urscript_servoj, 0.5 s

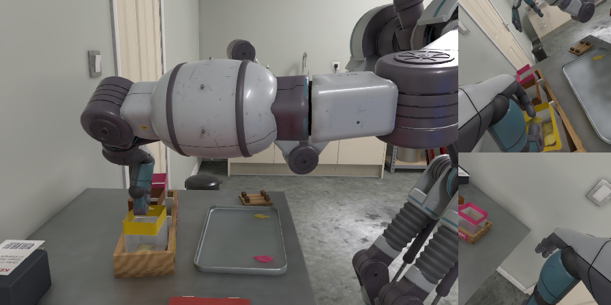R joints 52 8 -5 125 8 -115 9, 667 -189 209, 0 0 -100, 100 0 0, 119, tips 21 -14 152, 30 130 154, 6 130 155. L joints 97 46 -74 67 114 -75 -74, 817 302 115, 0 -2 -100, -5 100 -2, 6, tips 24 -38 134, 27 -73 135, 9 -55 84. Torso joints 463. Base. Camera 713 1006 418, -10 -96 -26, -99 10 0
servoj([0.9129, 0.1354, -0.0848, 2.1881, 0.1311, -2.0058, 0.1626]) # right
rq_move(0) # right
set_thumb([0.021, -0.014, 0.152]) # right
set_index([0.030, 0.130, 0.154]) # right
set_middle([0.006, 0.130, 0.155]) # right
servoj([1.6880, 0.8095, -1.2990, 1.1688, 1.9932, -1.3009, -1.2904]) # left
rq_move(242) # left
set_thumb([0.024, -0.038, 0.134]) # left
set_index([0.027, -0.073, 0.135]) # left
set_middle([0.009, -0.055, 0.084]) # left
set_torso([0.463])
set_base([0.000, 0.000, 0.0000])

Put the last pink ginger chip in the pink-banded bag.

servoj([1.6892, 0.8220, -1.2938, 1.1913, 1.9929, -1.3080, -1.2846]) # left
rq_move(224) # left
set_thumb([0.024, -0.032, 0.134]) # left
set_index([0.026, -0.081, 0.136]) # left
set_middle([0.009, -0.054, 0.089]) # left
